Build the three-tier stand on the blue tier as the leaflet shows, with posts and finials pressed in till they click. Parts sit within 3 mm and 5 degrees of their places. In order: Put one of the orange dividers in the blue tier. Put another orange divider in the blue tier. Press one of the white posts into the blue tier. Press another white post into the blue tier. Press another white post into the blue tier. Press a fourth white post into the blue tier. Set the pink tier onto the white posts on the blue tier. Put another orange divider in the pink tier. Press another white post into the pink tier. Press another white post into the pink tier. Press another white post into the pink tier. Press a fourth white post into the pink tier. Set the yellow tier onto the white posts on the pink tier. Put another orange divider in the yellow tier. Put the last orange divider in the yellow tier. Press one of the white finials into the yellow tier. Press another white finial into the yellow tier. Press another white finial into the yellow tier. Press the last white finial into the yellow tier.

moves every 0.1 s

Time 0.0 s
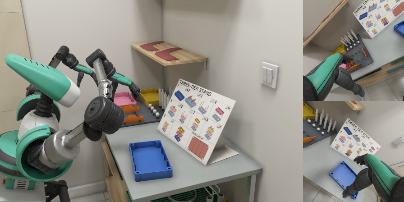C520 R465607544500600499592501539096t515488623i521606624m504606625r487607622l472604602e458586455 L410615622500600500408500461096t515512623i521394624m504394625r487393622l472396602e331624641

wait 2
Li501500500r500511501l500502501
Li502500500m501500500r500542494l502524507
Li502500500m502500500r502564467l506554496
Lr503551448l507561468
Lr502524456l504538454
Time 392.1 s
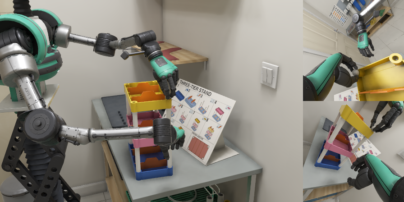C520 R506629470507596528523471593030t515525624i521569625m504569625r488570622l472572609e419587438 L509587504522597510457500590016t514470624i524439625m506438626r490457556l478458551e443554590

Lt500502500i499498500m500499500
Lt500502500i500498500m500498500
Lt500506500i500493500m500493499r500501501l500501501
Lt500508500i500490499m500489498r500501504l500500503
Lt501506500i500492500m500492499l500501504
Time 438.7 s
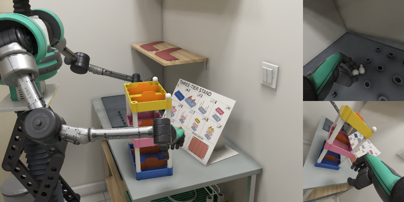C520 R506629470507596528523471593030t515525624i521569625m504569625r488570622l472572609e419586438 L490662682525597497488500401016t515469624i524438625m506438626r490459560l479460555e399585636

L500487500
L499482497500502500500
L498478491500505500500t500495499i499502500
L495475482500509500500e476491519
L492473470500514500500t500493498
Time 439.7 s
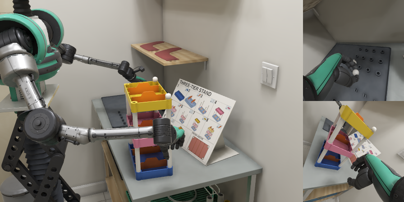C520 R506629470507596528523471593030t515525624i521569625m504569625r488570622l472572609e419586438 L482639654522597488448501415016t516469624i524439626m507439625r490458558l478459553e377574651

L489473456499520501500e488475515
L489473457499520500500e490473514
L488473456499520500500
L488473456499520500500
L489473456499520500500
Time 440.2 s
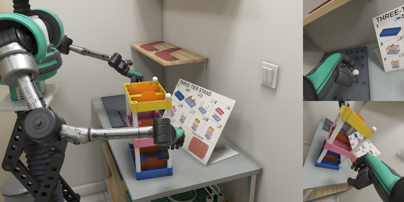C520 R506629470507596528523471593030t515525624i521569625m504569625r488570622l472572609e419586438 L476625631516597481422501437016t516469624i524439626m507439625r490458558l478459553e372562657

L489473456500520501500
L489472456500520501500
L489472456499521500500
L489473456499520500500
L488473456499520500500
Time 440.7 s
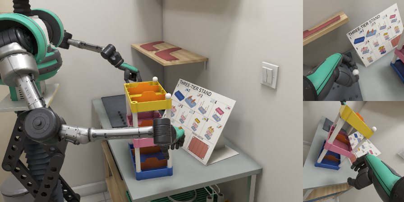C520 R506629470507596528523471593030t515525624i521569625m504569625r488570622l472572609e419586438 L470613611509597478407500464016t516469624i524439626m507439625r490458558l478459553e372555660

L488473455499520501500
L489473456500520500500
L489473455500520500500t500493498i499503499m500504499
L488473455499520501500t500492498
L488473455499520501500
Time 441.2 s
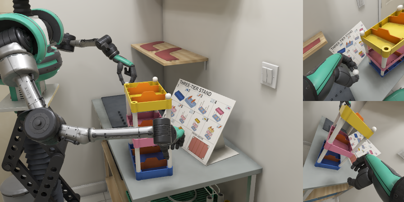C520 R506629470507596528523471593030t515525624i521569625m504569625r488570622l472572609e419586438 L463598585499597476400499502016t516469624i524439625m507439626r490458558l478459553e378560658

L488473455499520500500l501500499
L488473455499520500500
L488473455499520501500
L489474456500519501500t500493498
L492476460500519500500t500492498m499504498
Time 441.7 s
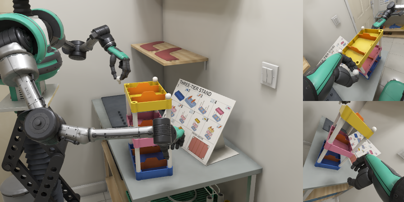C520 R506629470507596528523471593030t515525624i521569625m504569625r488570622l472572609e419586438 L457585563490597478407499536016t516469624i524439625m507439626r490458557l479459552e394570650

L498480467499520500500
L506487479499520500500
L514494491499520500500t500494499i500502500m500503499l500500501
L520498499499519501500r500500501
L522501502499518501500t500493498i500503499
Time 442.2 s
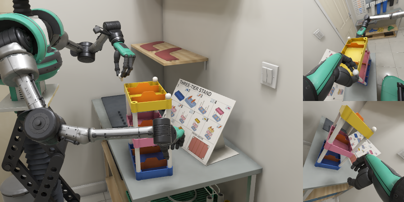C520 R506629470507596528523471593030t515525624i521569625m504569625r488570622l472572609e419586438 L463580556483597482425499566016t516469625i524438626m506439626r490458558l478459553e408571642

L519501502500515500500t500492498m500504499
L514501501500511499500t500491498i499504499m500505499
L508500500500507499500m500505498r500500499
Lt500493498
Lt500494498i499503499m500504498r499500500
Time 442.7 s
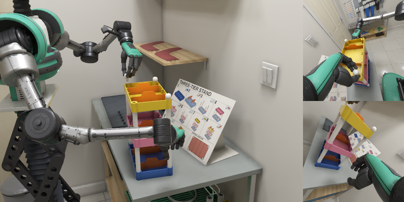C520 R506629470507596528523471593030t515525624i521569625m504569625r488570622l472572609e419586438 L468581556481597485435499576015t515469625i524439626m506439626r490458558l478459553e412571639

hold
Lr500501501l500501501
Lm500503499
hold
hold
L499500501500500501500
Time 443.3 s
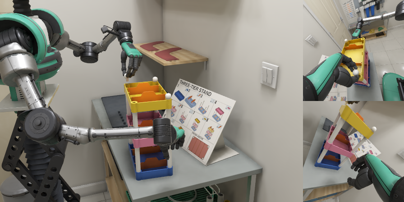C520 R506629470507596528523471593030t515525624i521569625m504569625r488570622l472572609e419586438 L468581556481597485435499576016t515470624i523439626m507439626r490459559l478460554e412571639

L499501502
L499502502
L498503501501500500500
L498504501
L499504501
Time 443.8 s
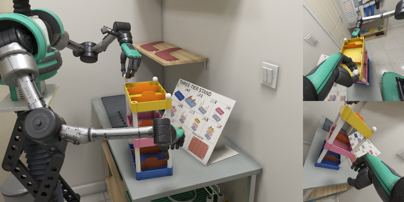C520 R506629470507596528523471593030t515525624i521569625m504569625r488570622l472572609e419586438 L467582557480597486435498576016t515470624i523439626m507439626r490459559l478460554e411571639

L499505501
L499506500
L500506500
L500505500
hold
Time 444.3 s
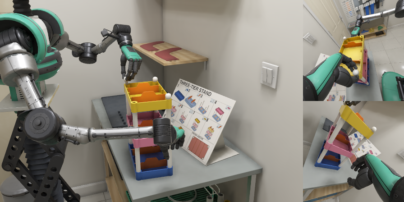C520 R506629470507596528523471593030t515525624i521569625m504569625r488570622l472572609e419586438 L467585557480597486435498576016t515470624i523439626m507439626r490459559l478460554e410572640

hold
hold
hold
hold
L500503500t501489497i500504499m499505498
L500506500t501484496i499507498m499508497r500499499l501499499
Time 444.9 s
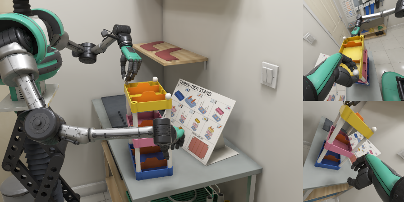C520 R506629470507596528523471593030t515525624i521569625m504569625r488570622l472572609e419586438 L467585557480597486435498576016t515470624i524439626m506439626r490459559l478460554e410572640

L500507500t501484495r500499498
L500506499l500499498
L500506499r500499498
L500507500t501486496i499508497
L500509500t501484495i499509497m500509496
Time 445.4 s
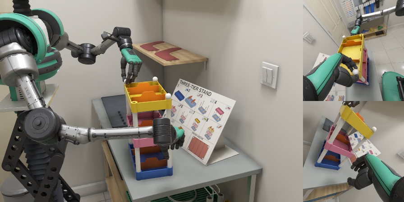C520 R506629470507596528523471593030t515525624i521569625m504569625r488570622l472572609e419586438 L467588557480597486435498576014t516468624i524438626m506439626r490457557l478459552e409573640

L500511500t501482494i498510497m500510496
L499511500t501480493i498511497m500510496
L499511501m500509496l500499499
Lm500509496
Li498511496
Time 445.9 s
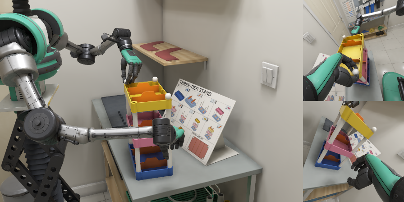C520 R506629470507596528523471593030t515525624i521569625m504569625r488570622l472572609e419586438 L467589557481597485435499576013t516468624i524439626m506441624r490457556l478458551e408574640

L499504500
L499498500
L499495500
L499493500500500501500
L499492500t501482495i498510497
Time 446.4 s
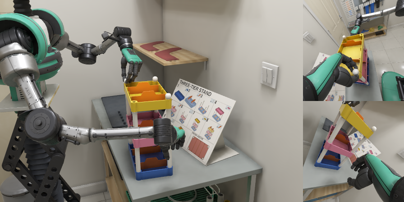C520 R506629470507596528523471593030t515525624i521569625m504569625r488570622l472572609e419586438 L467587557479597486435497576014t516468624i525439626m507440625r490457556l478458551e409573640

L499494500t501484495i498509497m499508496
L499496500t501486496i498508497m499508497
Lt501485495i498510497
Lt501483494i498511496m500510496
Lt501481493i497512496
Lt500487496i498509497m500508497
Lt501486496
Lm500508496
Lt501484495i498510497m500509496
Lt501487496i498508498m500507497
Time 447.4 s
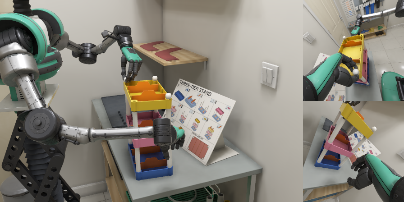C520 R506629470507596528523471593030t515525624i521569625m504569625r488570622l472572609e419586438 L467586557479597486435497576014t516468624i525438626m507440625r490457556l478458551e410573639

L499502500t500495499i499503499m500502499
L500505500t500501500i500499500m500499500
L500505500t500501500i500499500m500499500
Lt500502500i500498500m500498500
Lt500502500i500497500m500498500
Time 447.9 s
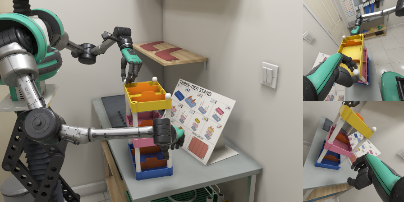C520 R506629470507596528523471593030t515525624i521569625m504569625r488570622l472572609e419586438 L467587557479597486435497576019t516471625i524436626m507438626r490457556l478458551e409573639

Lt500505500i500494500m500493500r500501501l500501501
Lt499508500i500492500m500490500r500500503l501503503
L500498500t499506500r500501504l500501503
L501495500t499500500i499500500m500499500l501501505
L502488502t500498500m500502500r500503504l501501504
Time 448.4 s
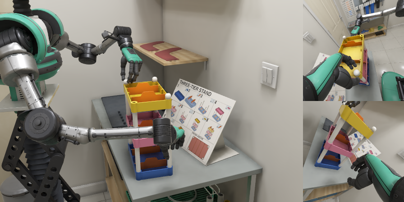C520 R506629470507596528523471593030t515525624i521569625m504569625r488570622l472572609e419586438 L467587557480597486435497576034t515478625i524428626m507429626r490458560l478460554e410573639

L504480504r500502504l501501502
L506479512500496500500l500500502
L507483522500492500500r500500502l500500502
L507492534500487500500r500500502
L507501543500483501500
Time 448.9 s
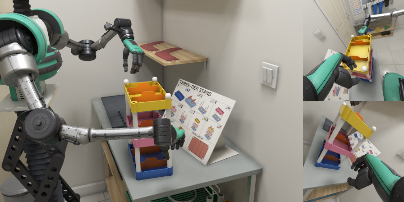C520 R506629470507596529523471593030t515525624i521569625m504569625r488570622l472572609e419586438 L471579567482597483425497566030t515476625i524431626m507431626r490460565l478461559e408569643

L507508549500481501500r500500502l500500501
L507510550500480501500
L507510550500480501500
L507509549500480501500
L507509549501480500500e469480518
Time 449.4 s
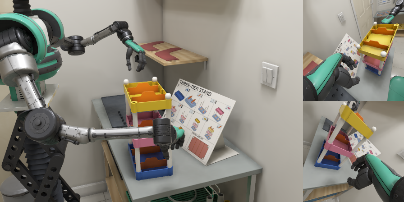C520 R506629470507596529523471593030t515525624i521569625m504569625r488570622l472572609e419586438 L474583593487596477407496537030t515476625i524431626m507431626r490460566l478461559e391564654

L507509549501480500500
L507509549500480500500
L507509549500480501500
L507510549500480501500
L507510549500480501500
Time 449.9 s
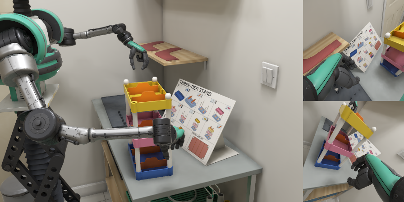C520 R506629470507596528523471593030t515525624i521569625m504569625r488570622l472572609e419586438 L478588618495596473400495502030t515476625i524431626m507431626r490460566l478461559e378553660

L505512545501480500500
L503515540502480500500
L500520534503480499500
L497526527504480499500
L495531521505480499500
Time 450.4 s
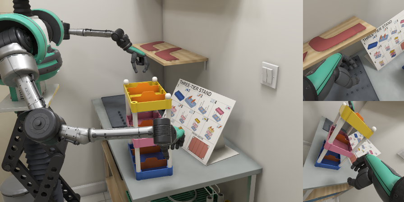C520 R506629470507596528523471593030t515525624i521569625m504569625r488570622l472572609e419586438 L479599636505597477406497467030t515476625i524431626m507431626r490460566l478461559e372544662

L494533519505480499500
L494533519505480499500
L494533519505480498500
L494534519505480498500
L494534519505480499500
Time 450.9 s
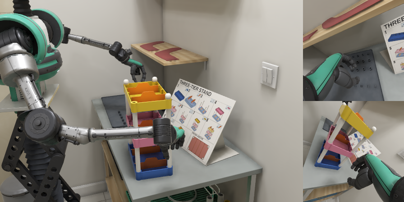C520 R506629470507596528523471593030t515525624i521569625m504569625r488570622l472572609e419586438 L476616646514598488423503436030t515476625i524431626m507431626r490460566l478461559e371548662

L493533519505480499500
L493533518505480499500
L494534518505480499500
L495535518505481499500
L501535517503483499500e509533485
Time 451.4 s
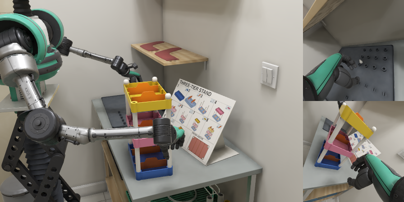C520 R506629470507596528523471593030t515525624i521569625m504569625r488570622l472572609e419586438 L474633656518598501449510415030t515476625i524431626m507431626r490460566l478461559e372564657

L511535515500487498500e515533483
L523536512497491497500e521534479
L532538510495495497500e527533476
L535531514495497497500e530524478
L531520521495498498500
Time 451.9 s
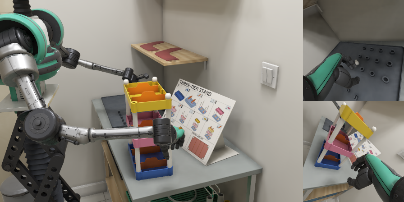C520 R506629470507596528523471593030t515525624i521569625m504569625r488570622l472572609e419586438 L487650664522597497460506408030t515476625i524431626m507431626r490460566l478461559e383580647

L523504533
L515491543499500500500
L510482550500500501500
L508480550
L507483542501500501500
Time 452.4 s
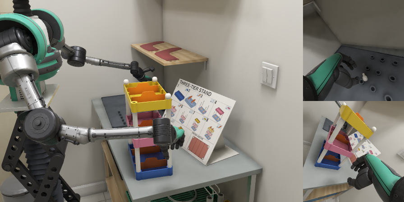C520 R506629470507596528523471593030t515525624i521569625m504569625r488570622l472572609e419586438 L494645687521598495461504408030t515476625i524431626m507431626r490460566l478461559e393577646

L505488530
L503493516
hold
hold
hold
